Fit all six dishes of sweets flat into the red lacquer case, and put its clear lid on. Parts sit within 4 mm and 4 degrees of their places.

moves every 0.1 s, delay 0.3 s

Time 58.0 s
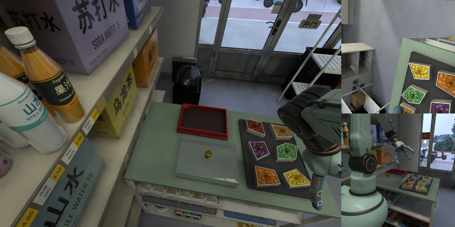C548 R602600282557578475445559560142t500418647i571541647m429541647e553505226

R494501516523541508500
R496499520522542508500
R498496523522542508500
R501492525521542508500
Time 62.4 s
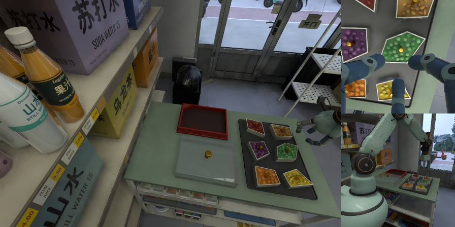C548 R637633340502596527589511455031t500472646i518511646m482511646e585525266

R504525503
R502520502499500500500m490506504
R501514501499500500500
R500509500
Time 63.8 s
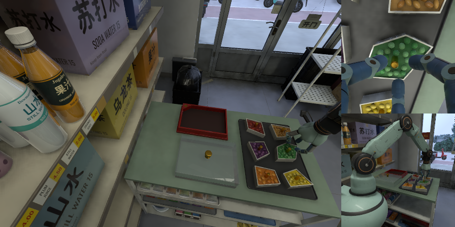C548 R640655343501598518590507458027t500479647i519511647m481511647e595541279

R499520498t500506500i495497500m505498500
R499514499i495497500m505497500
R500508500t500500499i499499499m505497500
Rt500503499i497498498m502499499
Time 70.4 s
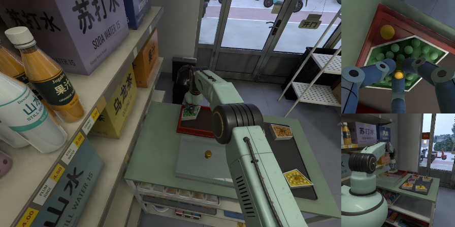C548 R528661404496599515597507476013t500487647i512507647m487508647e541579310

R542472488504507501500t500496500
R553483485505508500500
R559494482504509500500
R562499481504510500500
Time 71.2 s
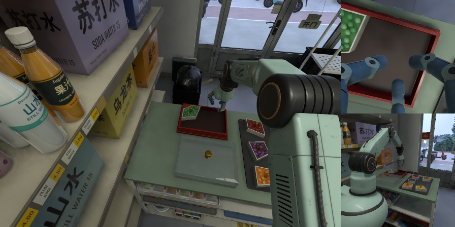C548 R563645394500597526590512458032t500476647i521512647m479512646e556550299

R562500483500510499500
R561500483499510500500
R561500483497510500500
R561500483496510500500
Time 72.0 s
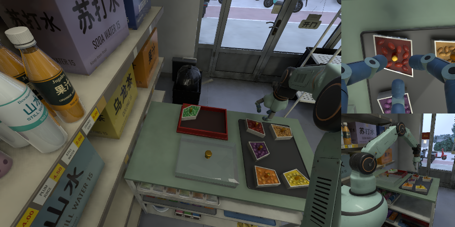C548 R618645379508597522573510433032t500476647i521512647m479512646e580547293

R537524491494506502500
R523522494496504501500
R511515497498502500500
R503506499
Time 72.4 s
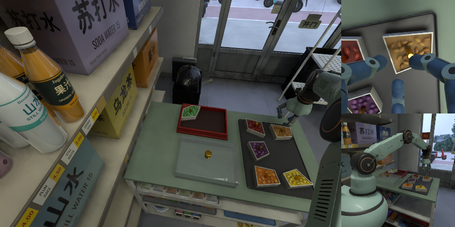C548 R644652372505599509563504423032t500476647i521512647m479512646e596566295

hold
hold
hold
R499502500t500505500i495497500m504498500
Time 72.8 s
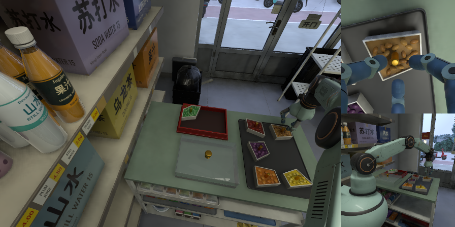C548 R647655371505600507562503421032t500476647i521512647m479512646e598571296

R499505499
R498511498t500505500i495497500m504498500
R497517497t500505500i495497500m504498500
R497519497t500505500i495497500m504498500
R499518498t500505500i495497500m504497500
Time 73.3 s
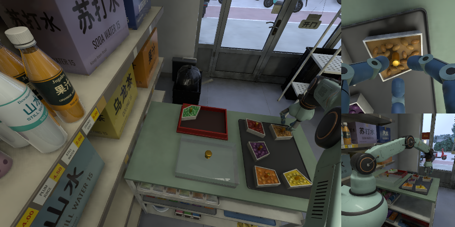C548 R646657371505600507562503421024t500480647i517510647m482510647e598571296

R500513500t500503500i495497499m504497500
R500508500t500499500i499499499m504497500
Rm505498500
Rm504498500
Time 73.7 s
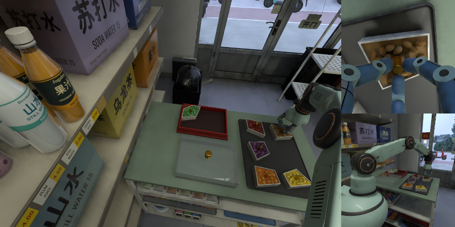C548 R645664370505600507562503421014t500485647i512507647m486508647e598572296

hold
Rt500504498i495497498m503499498
Rt500508497i491495496m507496496
Rt500508496i489494494m508496494
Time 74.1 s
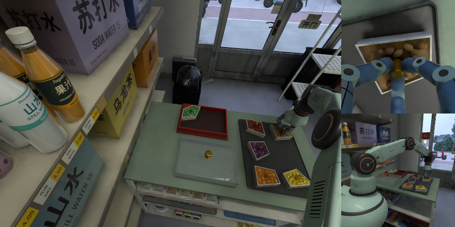C548 R645666370505600507562503421011t500484647i512507647m491505646e598573297

Rt500507497m508496495
Rt500505498i492495496m507497497
R500500500t500504499i494496497m505497498
R500494500t500504498i493496496m506497497
R499486500i493496496m505497497
R497472501500497500500
R492460501500493500500
R481459502500485500500t500505498i493495496m507497496
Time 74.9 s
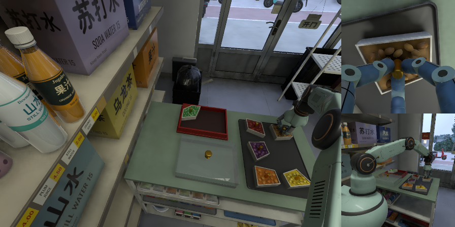C548 R645665370505600507562503421008t500486646i511507646m492504646e598573296

R469466503500477501500t500506498i492495496
R459479504500469501500t500507497i491494495m508496495
R453492505500463500500
R449498505500460500500
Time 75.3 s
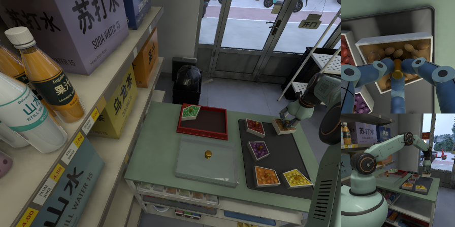C548 R641651370504600508571503430008t500486646i511506646m492504646e595563294

R448499505500459501500
R449499505500460501500
R449500505500459501500
R448499506500459501500
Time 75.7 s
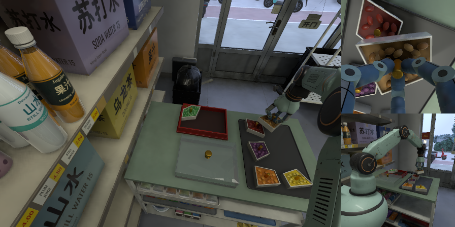C548 R621645372500600509597502476008t500486646i511506646m492504645e585552293

R448500506500459500500
R448499505501460500500
R450499505500460501500
R450500505500460500500
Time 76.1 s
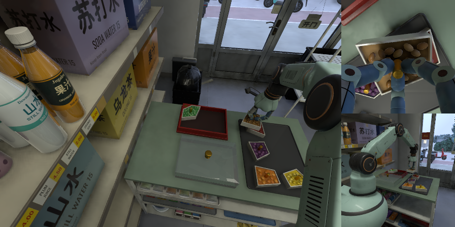C548 R598645375495600508593502536008t500486646i511506646m492504645e575548295

R449500506500460500500
R448499506500460500500
R449500505500460500500
R449500506500460500500
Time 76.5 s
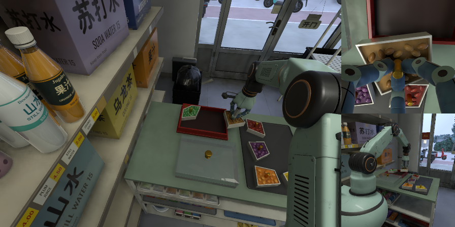C548 R575645377493600504555501584008t500486646i511506646m492504645e565547296

R449500506500460500500i490495494m507497496
R450502506500461500500
R452505505500462500500
R459513504500468500500
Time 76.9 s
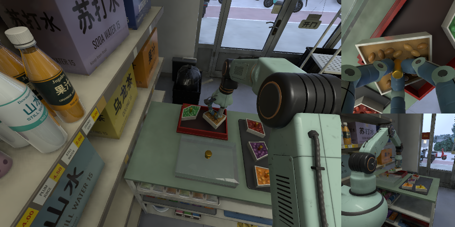C548 R552645379493600499496500600008t500486646i511506646m492504645e554550299

R470519503500476500500
R481518502500485500500
R491513501500493500500
R498507500
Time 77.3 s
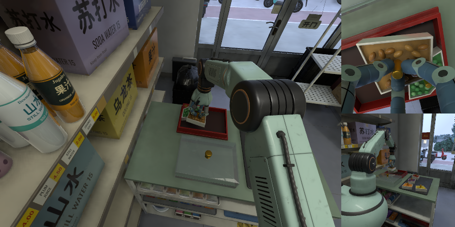C548 R531648381496600496444501583008t500486646i511507646m492504645e544556303

hold
R500499500501500500500
hold
hold
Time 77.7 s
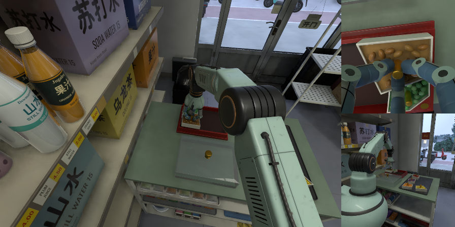C548 R526654382497600495432501574008t500486646i510507646m492505645e540561304

hold
R499500502499500500500
R499501504499499499500
R499502506499499499500
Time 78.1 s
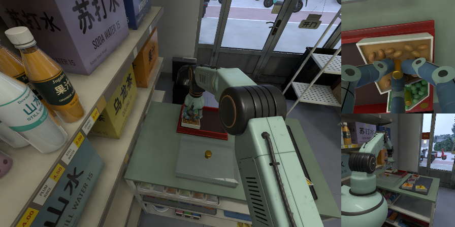C548 R526654382497600496432501574008t500486646i510507646m492505645e540560304

R498502505499499499500
R499502504i491494495m508497496
R500504501
R500505500
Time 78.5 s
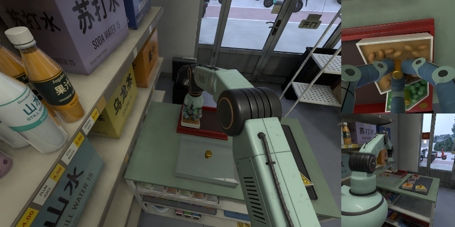C548 R525655383498600495432503573008t500486646i510507646m492505645e540564306

R500505500
R500505500
R499505500
R499505500
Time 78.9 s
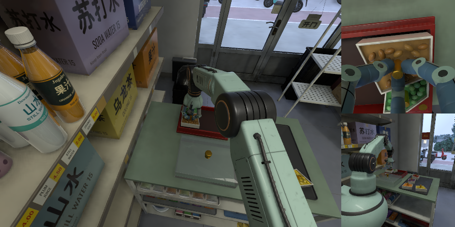C548 R525657384499600494431503573008t500486646i511507646m492505646e539566306

R499505500
R498505500
R498505499
R498504499
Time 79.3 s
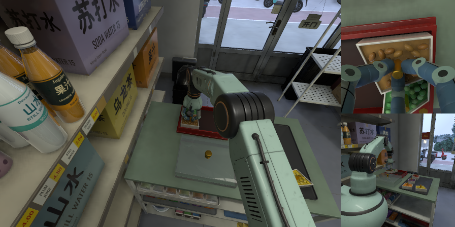C548 R525659384499600494431503573008t500486646i511507646m492505646e539568307

R498504500
R499505500
R500505500
R500504500
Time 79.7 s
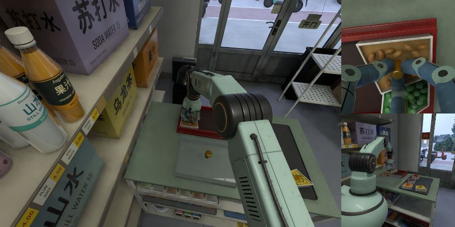C548 R524661384499600494431503573008t500486646i511507646m492505646e539569307

hold
hold
Rt499507497m507498497
Rt500503499i496497498m504499499
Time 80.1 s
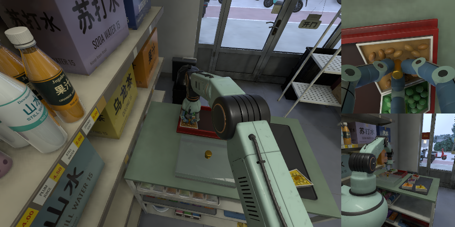C548 R524664384499600494431503573008t500486646i511507646m492505646e538570308

R499498500t500499500i501500500m500500499
R500493500t500497500i502501500m498501500
R501487499t500496500i503502500m496502500
R505475496499501500500t500491500i508505500m489506501
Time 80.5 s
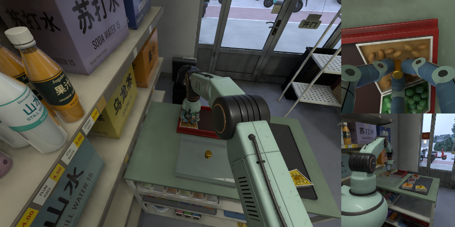C548 R524664384499600494431503573008t500486646i511507646m492505646e538570308

R511465492499503500500t500493500
R523465484500505499500i506503500
R535470476500507499500m496502500
R544481470501509499500
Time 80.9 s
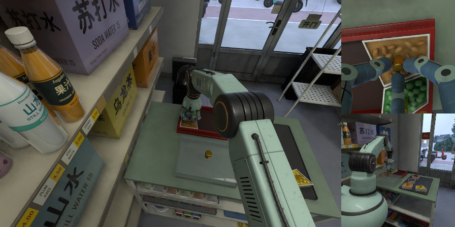C548 R525657383498600494432503573018t500480647i515509646m487507646e539566306

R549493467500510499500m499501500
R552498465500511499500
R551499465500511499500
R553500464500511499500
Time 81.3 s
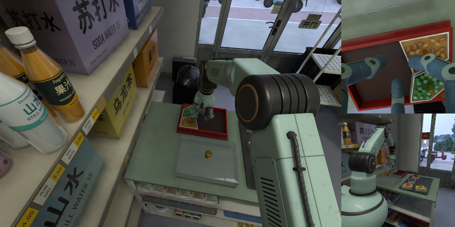C548 R542645372499600496441503581031t500476646i520512646m480511646e549544295

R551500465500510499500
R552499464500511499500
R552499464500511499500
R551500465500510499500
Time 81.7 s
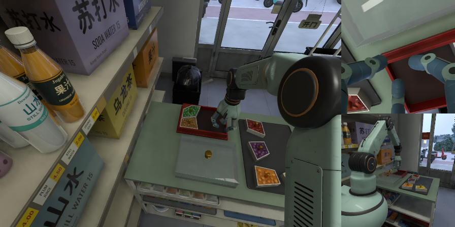C548 R565645357499600496456503590032t500476646i521512646m480512646e560533286

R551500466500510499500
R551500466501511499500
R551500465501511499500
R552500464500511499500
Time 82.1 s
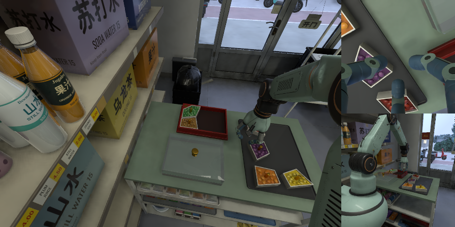C548 R585645343499600498469502595032t500476646i521512646m480512646e567528279

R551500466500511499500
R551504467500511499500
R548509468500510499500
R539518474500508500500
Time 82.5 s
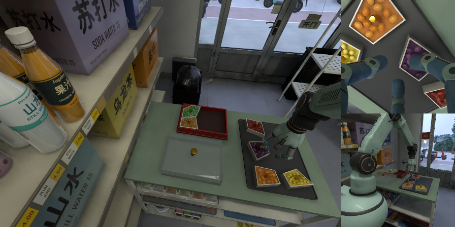C548 R608645327499600499485501599032t500476646i521512646m480512646e576525272

R529523480500506500500
R518521488500504499500
R509514494
R503507498
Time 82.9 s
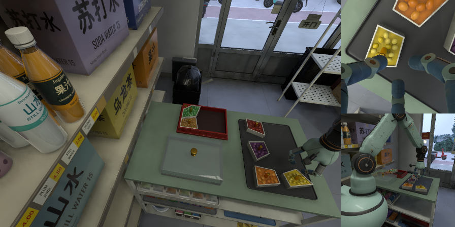C548 R629649314499600500500500600032t500476646i521512646m480512646e587527268

R500502499
hold
hold
R500502500t500505500i496498500m504498500
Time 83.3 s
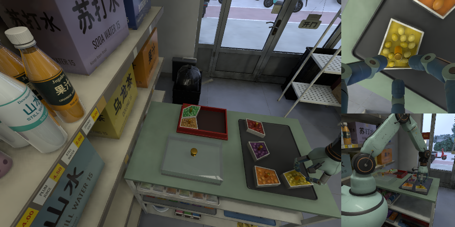C548 R635656310500600500504500600032t500476646i521512646m480512646e591530269

R500505500
R500511500t500505500i496498500m504498500
R500516500t500505500i496497500m504497500
R500517500t500505500i496497500m504497500
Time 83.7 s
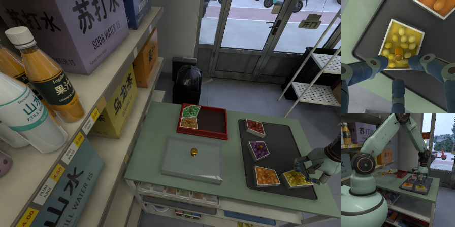C548 R635656310500600500503500600028t500479646i519511647m481511647e591530269

R500517499t500505500i496497500m504497500
R500512499t500505500i496498500m505498500
R500507500t500505500i499500500m505498500
Rt500499500m505497500
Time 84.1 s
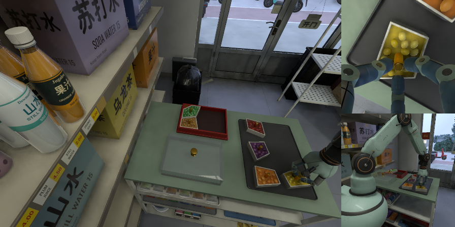C548 R634663310500600500504500600016t500485647i514508647m486508647e594533272

Rm505497500
Rt500503499i498498499m501499499
Rt500507498i493496497m505497496
Rt500508497i492495496m507496495
Ri492495496
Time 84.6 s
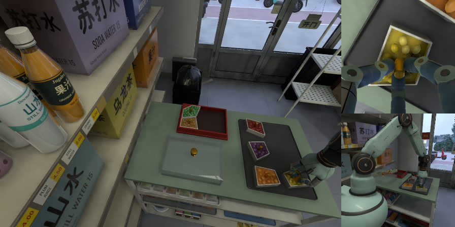C548 R635666310500600500504500600011t500486647i514508647m491505647e595535273

R500499500
R500494500
R500486500
R498473503500499500500
R493463507500496500500
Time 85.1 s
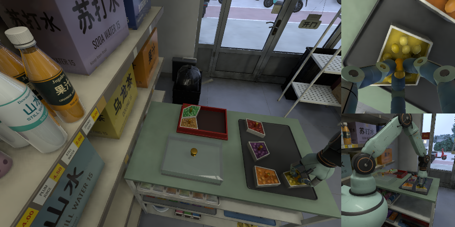C548 R634665310500600500504500600008t500489647i513508647m491505646e595535272

R485461515500492500500
R476467524500487500500i491495495
R467480534500482500500t500507497i490494495m508496496
R460492541500478501500t500508496i489494494m509496495
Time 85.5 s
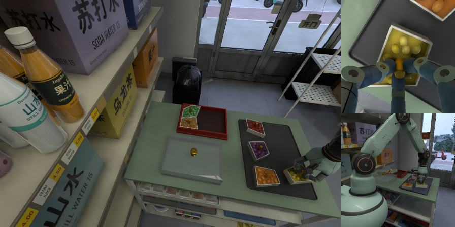C548 R633655311500600500501500600008t500489647i513508647m491505646e590529269

R457498544500477501500
R456500544500476501500
R457501543501477500500i490493494
R457500544501477500500
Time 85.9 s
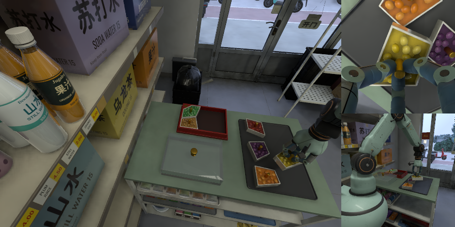C548 R619645325501600500475500597008t500489647i512508647m492505646e581526271

R457500544500476501500
R456500545500476501500
R456500545501476501500
R456501544501476501500
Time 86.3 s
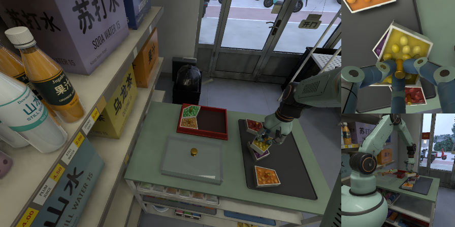C548 R599645345501600500443500582008t500489646i512508647m492505646e573531280

R459503541501478501500
R462506539501480500500
R471513531501484500500
R480519521501488501500
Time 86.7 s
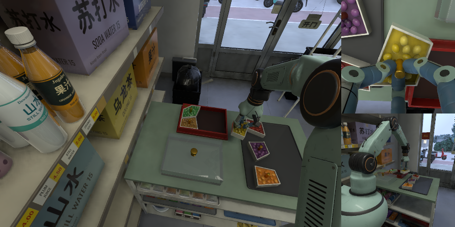C548 R577645367500600500414500552008t500489646i512508646m492505646e563542293

R489518512501494501500
R495512505501498500500
R499506501
hold
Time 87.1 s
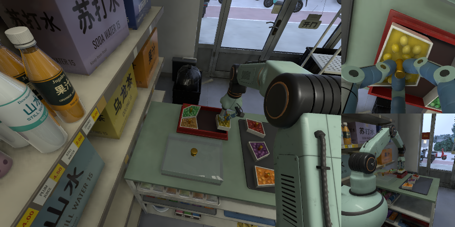C548 R566651378500600500405500533008t500489646i512508646m492505646e559551299

R501500499500500500500
Ri489494494m509497496
hold
R500499500
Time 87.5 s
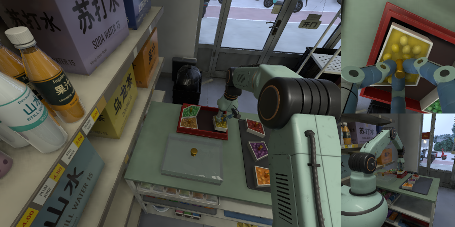C548 R565654379500600501405500531008t500489646i512508646m492505646e559553301

R500500500499500500500
R500502501498499499500
R499504501
R499506500499499500500
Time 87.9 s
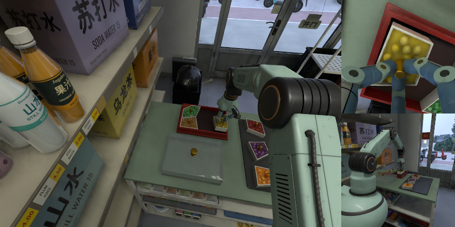C548 R565654379500600501405500531008t500489646i512509646m492506646e559554301

R500505500
R500505500
R500505500
R500505500
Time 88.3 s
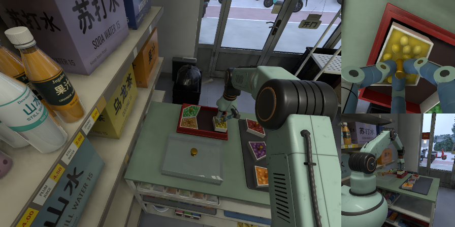C548 R565656379501600499404501529008t500489646i512509646m492506646e558555302

R501505500
R501505499
R501505498
R501505498
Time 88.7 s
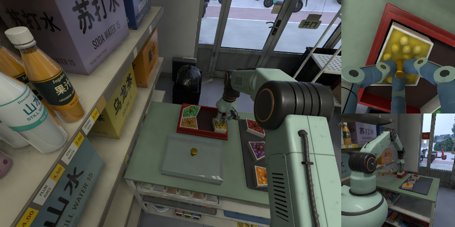C548 R565658379501600498404501529008t500489646i512509646m492506646e558557303

R501505498
R501505499
R501505499
R500505500
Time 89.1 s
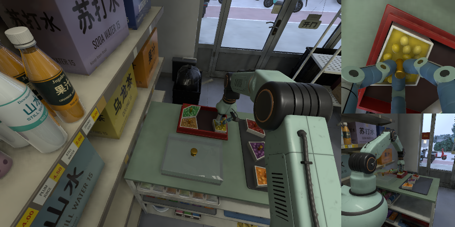C548 R565661379501600499404501529008t500489646i512509646m492506646e559558303

R500504500
hold
hold
Rt499506497i492495496m507498497
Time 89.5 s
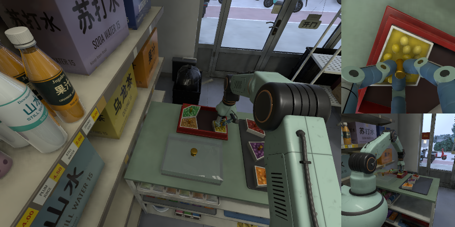C548 R565663379501600499404501529008t500489646i512509647m492506646e559559304

R500499500t500502499i497498499m502499499
R500495500t500499500i501501500m499500500
R501489499t500497500i503501500m497502500
R506477495501498500500t500495500i504502500m496503500
R513467489501495500500t500488500i510505499m489506500
R525464479502489500500t500490500i507503499
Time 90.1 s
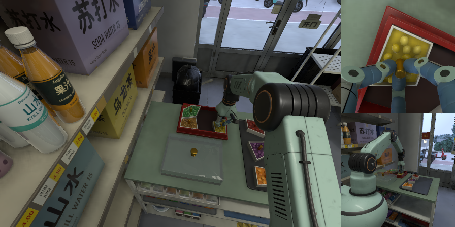C548 R565663379501600499404501529010t500488647i513509647m491506647e559558304

R537469469502485501500i503501500
R544480463503483501500m497501500
R545492462503482500500
R544503462503482500500i500499500
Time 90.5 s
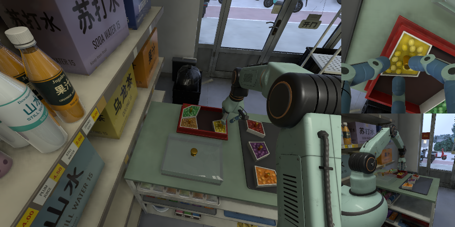C548 R572650373501600501402501521029t500478647i521513646m482511647e562547297

R544511464503482500500
R540518466502483500500
R535522470502485499500
R522519481502491499500
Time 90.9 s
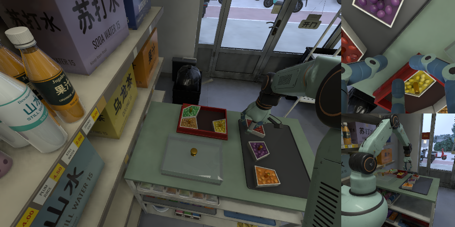C548 R594646355499600507400500491032t500476646i521512647m480512647e573533283

R510512492501496500500
R503506498
hold
R500500500
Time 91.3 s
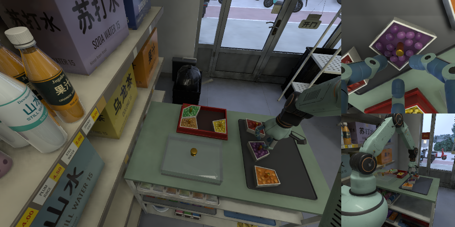C548 R607655345499599510404502473032t500476646i521512647m480512647e579534282

hold
Rt500505500i495497500m505497500
R499502501
R499505501t500505500i495497500m505497500
R498511501t500505500i495497500m505497500
